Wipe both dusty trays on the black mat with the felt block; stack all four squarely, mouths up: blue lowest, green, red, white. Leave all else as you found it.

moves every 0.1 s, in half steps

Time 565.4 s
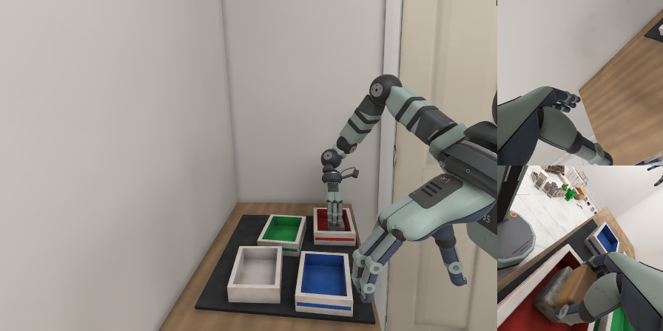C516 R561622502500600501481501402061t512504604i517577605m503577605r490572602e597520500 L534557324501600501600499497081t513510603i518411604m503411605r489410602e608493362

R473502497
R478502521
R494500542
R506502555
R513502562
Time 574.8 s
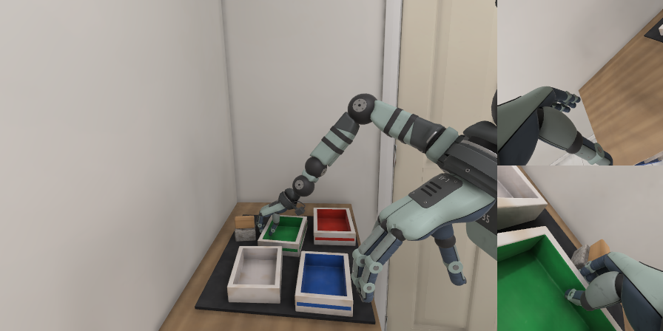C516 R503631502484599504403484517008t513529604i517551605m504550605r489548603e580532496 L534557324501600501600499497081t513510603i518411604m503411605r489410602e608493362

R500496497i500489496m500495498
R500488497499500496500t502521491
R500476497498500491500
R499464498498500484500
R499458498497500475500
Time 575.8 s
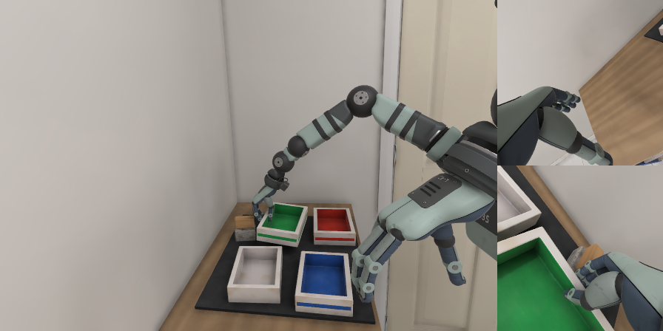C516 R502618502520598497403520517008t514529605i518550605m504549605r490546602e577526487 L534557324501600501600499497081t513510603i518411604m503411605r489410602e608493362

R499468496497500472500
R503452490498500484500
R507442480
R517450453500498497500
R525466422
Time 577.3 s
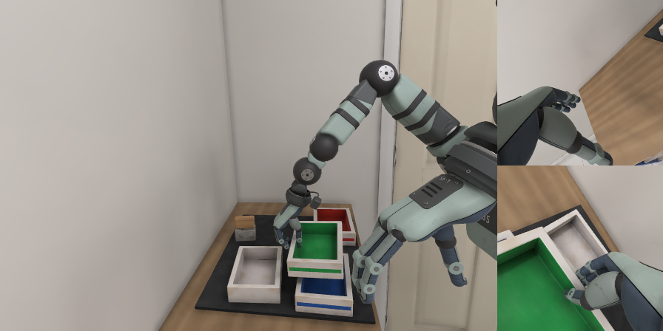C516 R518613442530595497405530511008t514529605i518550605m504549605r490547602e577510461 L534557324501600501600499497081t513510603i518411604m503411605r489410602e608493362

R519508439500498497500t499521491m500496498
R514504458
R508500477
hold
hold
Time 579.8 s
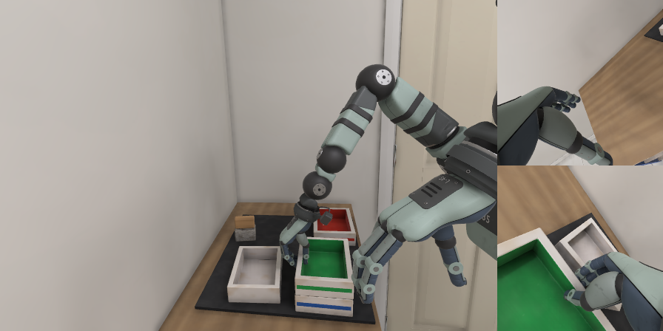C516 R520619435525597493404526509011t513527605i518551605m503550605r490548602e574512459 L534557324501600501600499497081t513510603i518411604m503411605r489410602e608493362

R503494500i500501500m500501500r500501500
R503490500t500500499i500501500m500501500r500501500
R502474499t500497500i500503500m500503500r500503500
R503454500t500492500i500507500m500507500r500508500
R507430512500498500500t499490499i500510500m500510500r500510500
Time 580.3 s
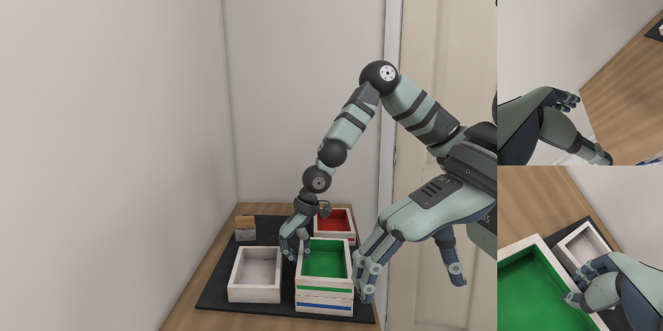C516 R520613435525596493404526509018t513524605i518555605m503554605r490552602e577509459 L534557324501600501600499497081t513510603i518411604m503411605r489410602e608493362

R513418528502498499500t499489499i499512500m500511500r500512500
R522444561500498497500t500493500i499508500r500510500
R531484589502496496500i499503500r500507500
R534512604502496496500
R534522604500496497500
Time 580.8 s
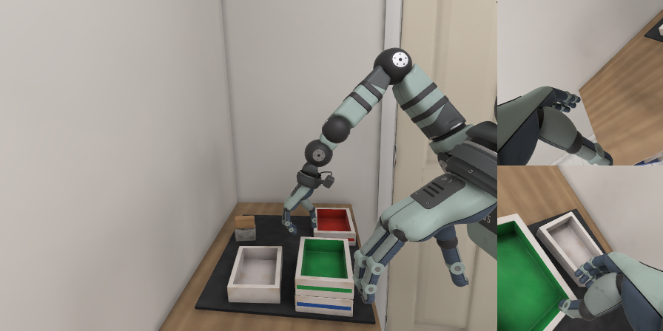C516 R525602450527596495404528507040t513513604i517566605m503565605r490565602e589503470 L534557324501600501600499497081t513510603i518411604m503411605r489410602e608493362

R534526604500496497500
R536526603502496496500
R536526603502496496500
R535526601502496496500e521524556
R535526601502496496500
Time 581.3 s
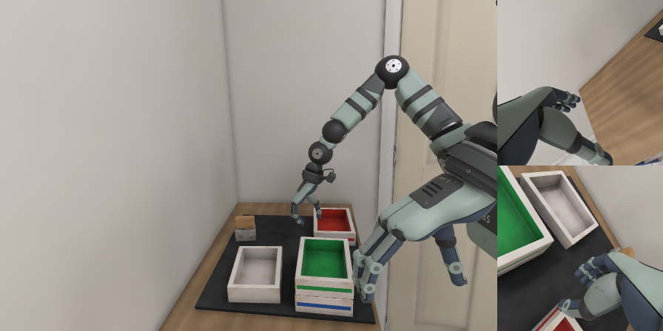C516 R535611481531595497405531504040t513513605i517566605m503565605r489566602e596508487 L534557324501600501600499497081t513510603i518411604m503411605r489410602e608493362

R535526601
R533526600503498498500
R531524594503496498500
R527518577502496496500
R520512555
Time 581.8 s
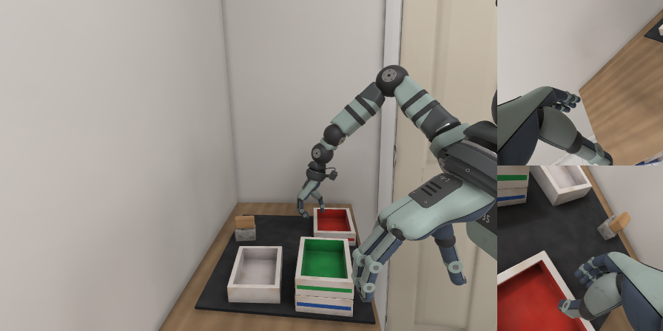C516 R543618507534594499406534501040t513513605i517566605m503565605r489566602e601514497 L534557324501600501600499497081t513510603i518411604m503411605r489410602e608493362

R512506526
R505500506
hold
hold
hold
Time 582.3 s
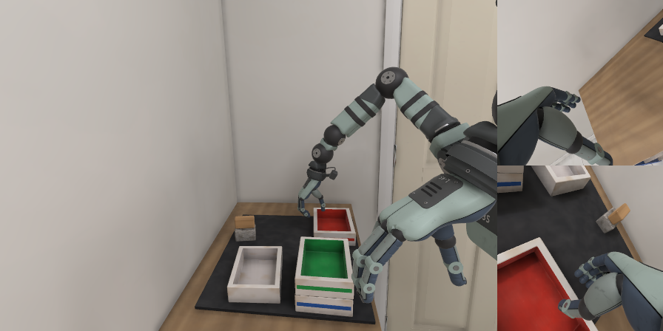C516 R545619511535594500406535501040t513513605i517566605m503565605r489566602e601515498 L534557324501600501600499497081t513510603i518411604m503411605r489410602e608493362

hold
hold
R502498496
hold
hold
hold
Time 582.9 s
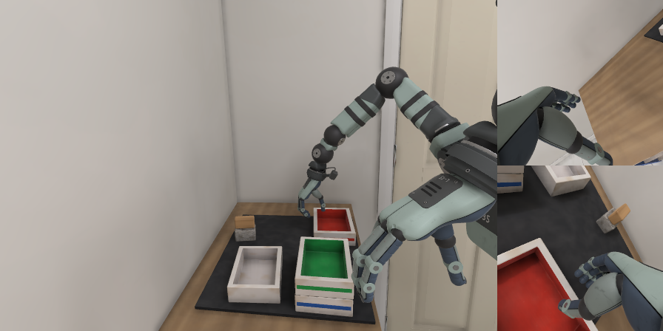C516 R545619510535594500406535501040t513513605i517566605m503565605r489566602e601515498 L534557324501600501600499497081t513510603i518411604m503411605r489410602e608493362

R502514499503500500500t500505500i500497500m500497500r500496500
R503530500t500507500i500495500m500496500r500495500
R502544499m500496500r500495500
R502546499t500505500i500496500m500496500r500494500
R502538499t500504500i500496500m500496500r500494500
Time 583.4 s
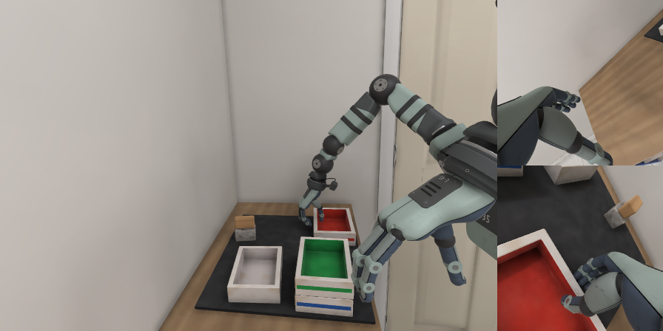C516 R545628511535594501406535502027t513520605i517560605m503560605r490559602e597520500 L534557324501600501600499497081t513510603i518411604m503411605r489410602e608493362

R502524499t499504500i500496500m500496500r500494500
R500510497t499504500i500496500m500496500r500494500
R502502496t500504500i500496501m500496501r500494500
Rt500504500i500496500m500496500r500494500
Rt500505500i500495500m500495500r500494500
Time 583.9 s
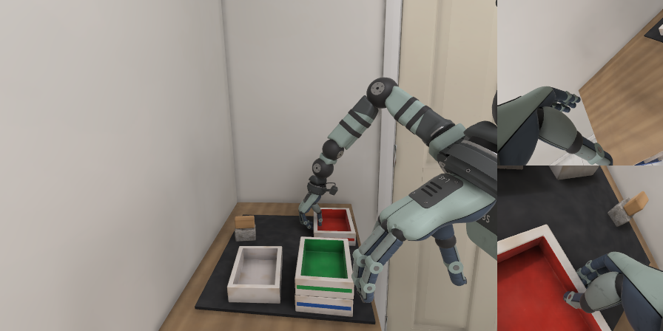C516 R545631511535594501406535502015t513526605i517554606m503553605r489549603e596522501 L534557324501600501600499497081t513510603i518411604m503411605r489410602e608493362

Rt500505500i500494500m500495500r500494500
Rt500500499i500499500m500495500r500494500
Rt500502499i500498499m500499500r500498499
Rt501511497i500494498m500499499r500500499
Rt502520494i500490497m500497498
Rt502524491i500487496m500495497r501497499
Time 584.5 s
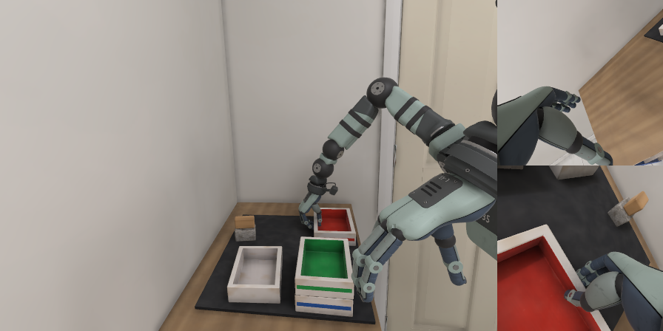C516 R545631511535594501406535502010t513529604i518552606m503550605r489547603e596522501 L534557324501600501600499497081t513510603i518411604m503411605r489410602e608493362

R502494499r501496498
R502480499i499486495m501494497
R500460497t501520492
R502438496e523468488
R501422492e527462483
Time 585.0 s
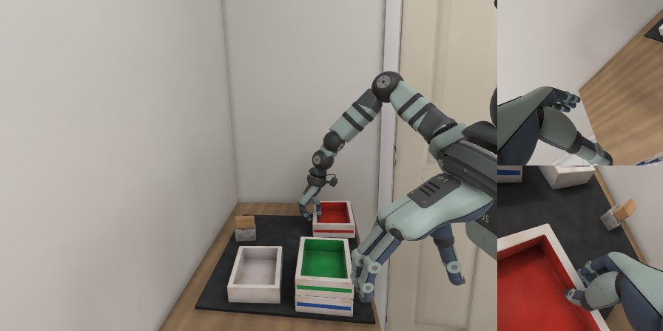C516 R545622510534594501406534502009t514529604i518552606m504550605r490546602e599518500 L534557324501600501600499497081t513510603i518411604m503411605r489410602e608493362

R495416474
R488418454500502497500
R480434433
R475450419
R472466411
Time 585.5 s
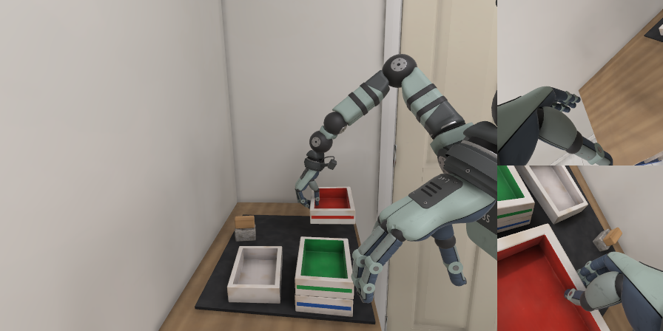C516 R539605495534594501406534503009t514529604i517552606m504550605r490546602e602507490 L534557324501600501600499497081t513510603i518411604m503411605r489410602e608493362

R473476409
R474486407499502498500
R473490406
R473492406
R471494407
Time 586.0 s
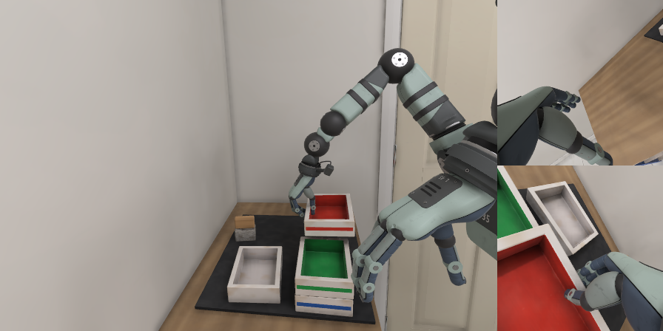C516 R531602470535594500406535503009t514529604i517552606m504550605r490546602e595503478 L534557324501600501600499497081t513510603i518411604m503411605r489410602e608493362

R471494407500502500500t499521492r500498499
R470494405
R471494407
R473496409
R477500418
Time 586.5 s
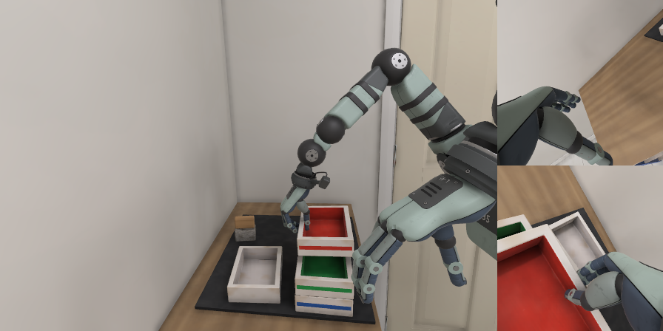C516 R524602447534594500406534504009t513529605i517552606m504550605r489546602e585503463 L534557324501600501600499497081t513510603i518411604m503411605r489410602e608493362

R480504428502502499500
R484508447
R490512465
R497508485497500500500
hold
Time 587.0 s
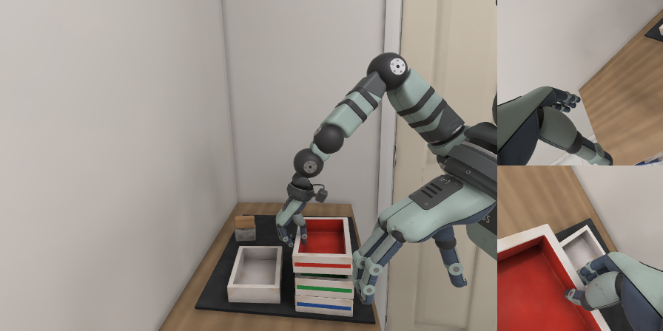C516 R519605434534594499406534505009t513529605i517552606m504550605r489546602e580506455 L534557324501600501600499497081t513510603i518411604m503411605r489410602e608493362

hold
hold
hold
R502496499
R503502498500500500500
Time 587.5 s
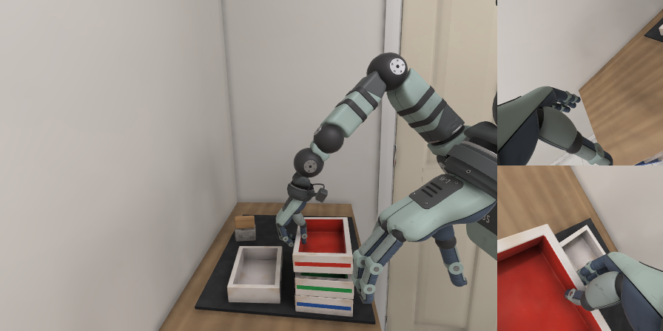C516 R519605434534594499406534505009t513529605i517552606m504550605r489546602e580506455 L534557324501600501600499497081t513510603i518411604m503411605r489410602e608493362

R508510497501500504500
R508514497502500506500
R504510499
R503506500
hold
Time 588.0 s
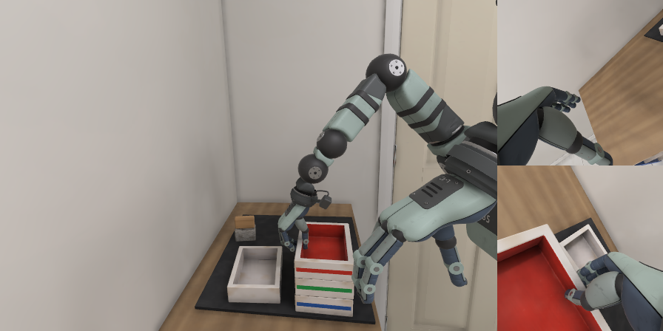C516 R520608434531595500405531505009t513529605i517552606m504550605r489546602e579507455 L534557324501600501600499497081t513510603i518411604m503411605r489410602e608493362

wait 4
R503496500
hold
hold
R503498500500500500500t499510497i500493498m500497499r500499500
R503496500t501500500i500499500m500499500r500499500
Rt500499500i500501500m500501500r500501500
Rm500501500
R503496500t499500500i500501500m500502500r500502500
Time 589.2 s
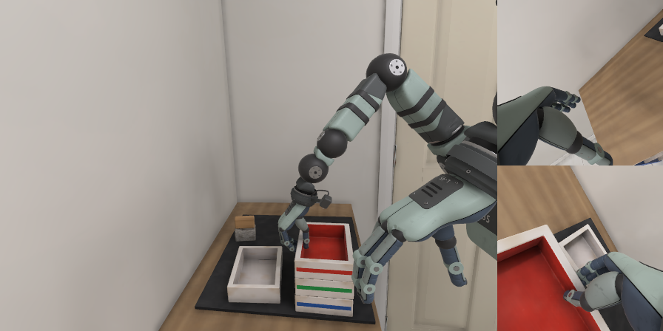C516 R520608434531595500405531505013t513527605i518554606m504551605r489547602e579507455 L534557324501600501600499497081t513510603i518411604m503411605r489410602e608493362

R503492500i500501500
R503478500t500495500i500505500m500505500r500505500e506496505
R500464500t500492499i500507499m500508500r500510500e515490507
R490446503500498500500t500489499i500509499m500511500r500514500e517488503
R473440507500496500500t500490499i500508499m500510500r500512500
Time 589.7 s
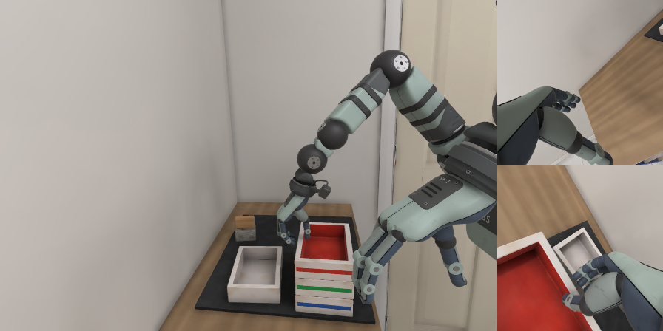C516 R519600435531595500405531504028t513520604i518561605m504560605r489558602e582504456 L534557324501600501600499497081t513510603i518411604m503411605r489410602e608493362

R449474515500496497500t500493500i500505500m500506500r500508500
R427518522500496497500i500502500m500502500
R418546523499496498500
R419552525499494498500
R423550524499494498500
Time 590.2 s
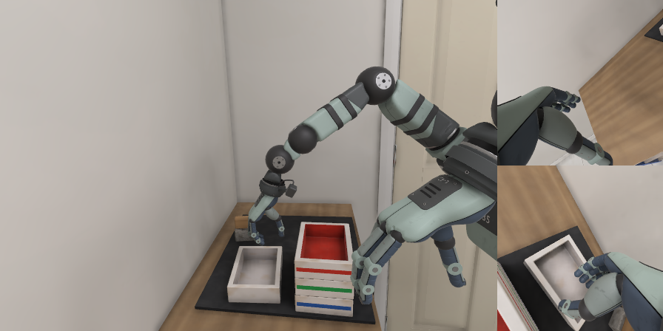C516 R500604440533594501406533500040t513513604i518566605m504566605r489565602e571516454 L533557324501600501600499497081t513510603i518411604m503411605r489410602e608493362

R425548523500496500500
R427546522500496500500
R429544522500496500500
R443534517500496500500
R459524512
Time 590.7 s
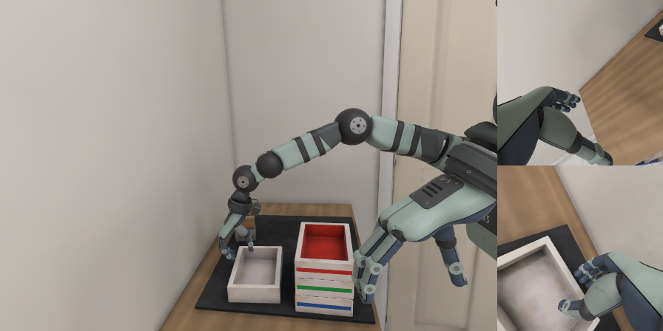C516 R481617446535594502406535496040t513513604i518566605m504565605r489565602e558539451 L534557324501600501600499497081t513510603i518411604m503411605r489410602e608493362

R480510507
hold
hold
hold
R503514500498500501500t500503500i500499500m500498500r500498500
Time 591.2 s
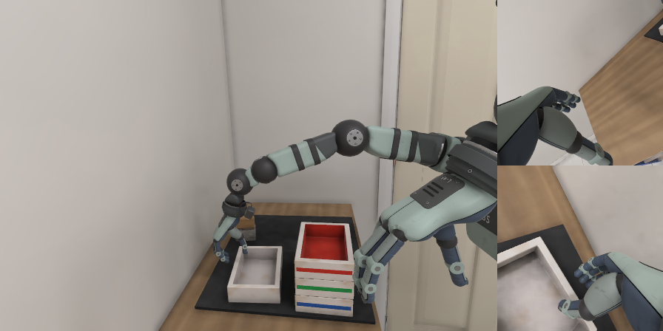C516 R478618447535594502406535496040t513513604i518566605m504565605r489565602e556544450 L534557324501600501600500497081t513510603i518411604m503411605r489410602e609493362

R503534500t500506500i500495500m500495500r500495500
R503546500r500495500
R502546499t500505500i500496500m500495500r500495500
R504538499t500504500i500496500m500495500r500495500
R504526499t500504500i500496500m500495500r500495500
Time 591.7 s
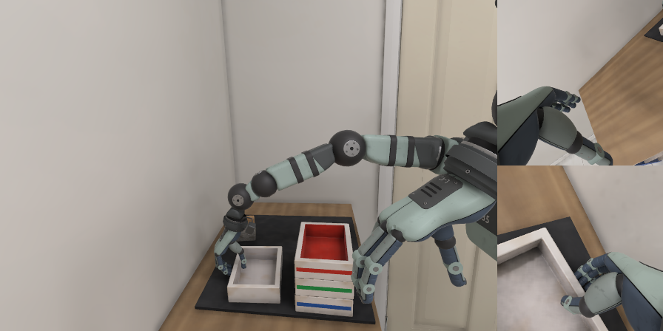C516 R478629447534594502406534496027t513520604i518560605m504559605r489559602e555551451 L534557324501600501600499497081t513510603i518411604m503411605r489410602e608493362

Rt500504500i500496500m500495500r500494500
Rt500504500i500496500m500495500r500494500
R503498500t500504500i500496500m500495500r500494500
Rt500504500i500496500m500495500r500494500
Rt500504500i500496500m500495500r500494500
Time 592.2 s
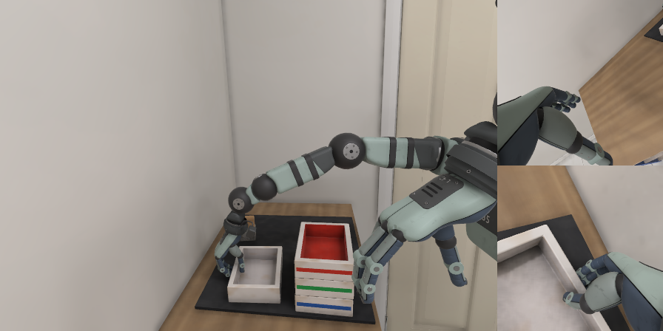C516 R478631447534594502406534496016t513525605i518555605m504552605r489550602e555552451 L534557324501600501600499497081t513510603i518411604m503411605r489410602e608493362

R504498499t499504500i500495500m499500500r500494500
Rt500503499i500499499m500499499r500499500
Rt501511496i500495498m500497498
Rt502519493i499491497m500494498
Rt502520492i499489496r501498499
R503494500m501494498r501496498
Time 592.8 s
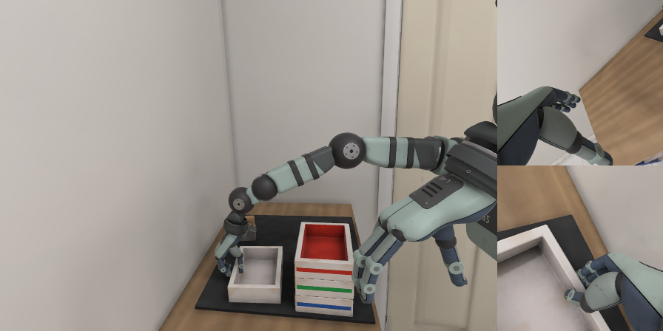C516 R478631446534594502406534496010t513528604i517552605m503550605r489547602e555552451 L534557324501600501600499497081t513510603i518411604m503411605r489410602e608493362

R503478500m501493497r501495498
R503458500r500496498
R504434499t500519493r500498499
R507416500
R506402501
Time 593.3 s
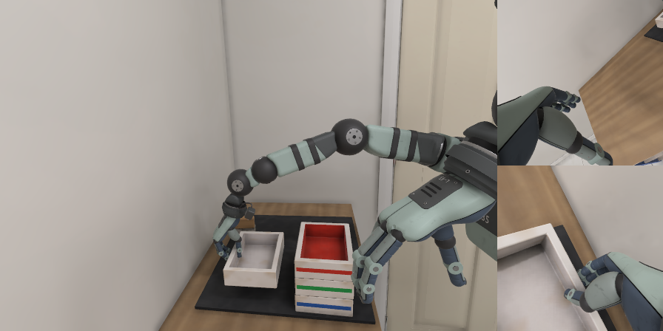C516 R478616447534594502406534496009t514529604i517552605m503550605r489545601e556543451 L534557324501600501600499497081t513510603i518411604m503411605r489410602e609493362

R506398501
R510396497499502498500
R521400495499504498500
R546416488502506499500
R570434481502506499500
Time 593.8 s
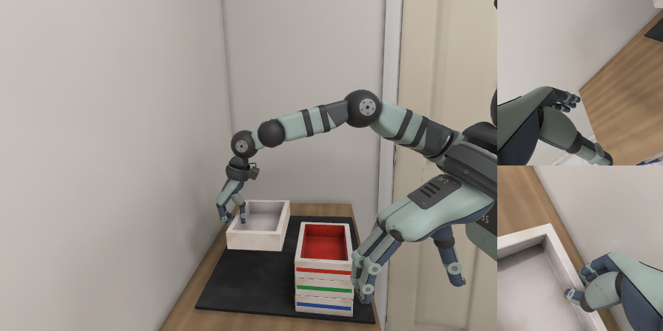C516 R484592445534594501406534499009t514529604i517552605m503550605r489545601e563526450 L533557324501600501600499497081t513510603i518411604m503411605r489410602e609493362

R588458475499504498500
R597480473499504498500
R599496472500506497500
R596506472500506497500e549454519
R588512475t499518493r500499500e543466521
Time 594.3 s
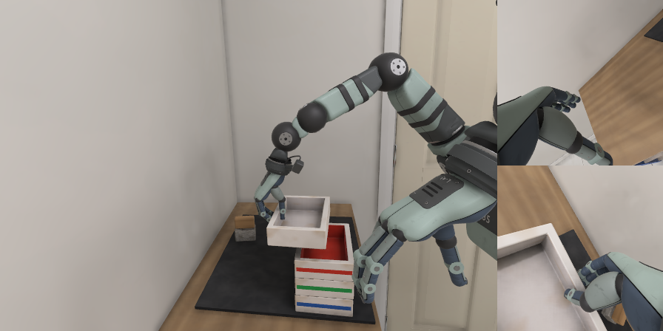C516 R509589437534594499406534503009t514529604i517552605m503550605r489545601e580506454 L534557324501600501600499497081t513510603i518411604m503411605r489410602e608493362

R576514479499504498500
R557516486
R537516490
R518512494
R506504498
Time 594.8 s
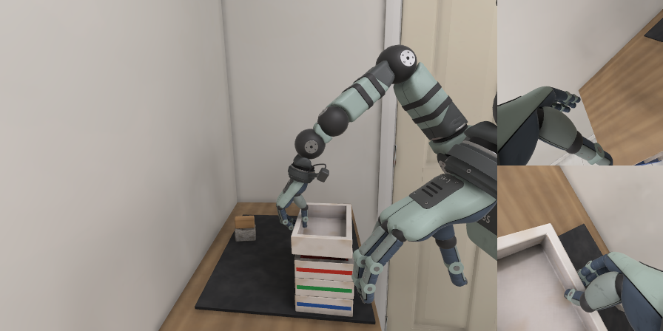C516 R520594434534594498406534504009t514529604i517552605m503550605r489545602e585502457 L534557324501600501600499497081t513510603i518411604m503411605r489410602e608493362

hold
R503496500
hold
R503500500502498499500t498518493i501489496m500492496
R503506500502494499500
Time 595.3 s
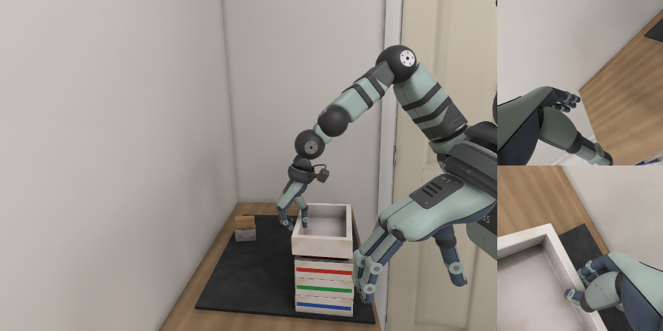C516 R520594434534594499406534504009t514529604i517552605m503550605r489545602e585502457 L534557324501600501600499497081t513510603i518411604m503411605r489410602e608493362

R502508499502492499500
R502508499500492500500
R502508499
R504506499
R504502499
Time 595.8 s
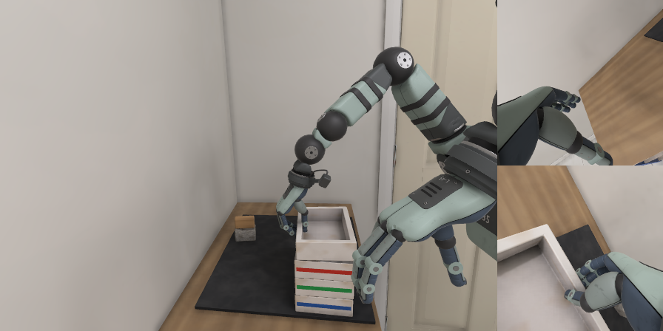C516 R520597434534594501406534500009t513528604i519552605m503549605r489546602e584503457 L534557324501600501600499497081t513510603i518411604m503411605r489410602e608493362

hold
hold
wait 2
R503492500
R503488500
hold
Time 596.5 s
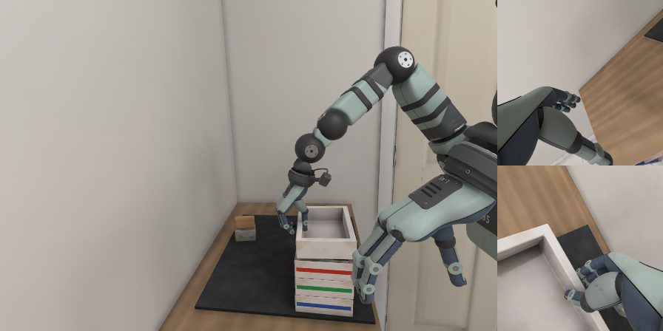C516 R520596434534594501406534500009t513528604i519552605m503549605r489546602e584503457 L534557324501600501600499497081t513510603i518411604m503411605r489410602e608493362

hold
hold
R500498500502502499500
R500498500503504500500
R502498499503506500500
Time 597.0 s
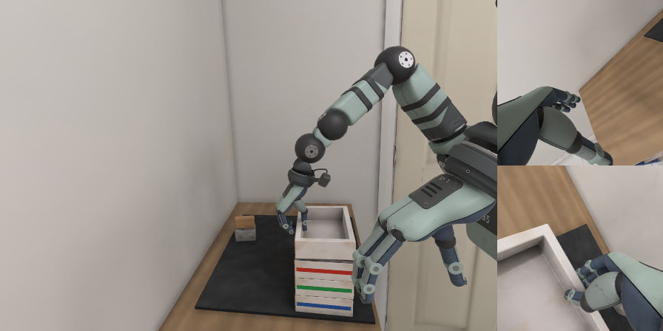C516 R520596434533594501406533502009t513528604i519552605m503549605r489546602e584503456 L534557324501600501600499497081t513510603i518411604m503411605r489410602e608493362

R502498499503506500500
R503502500
R503504500
hold
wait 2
R503498500500500500500t499510497i499495499m501496499r500499500
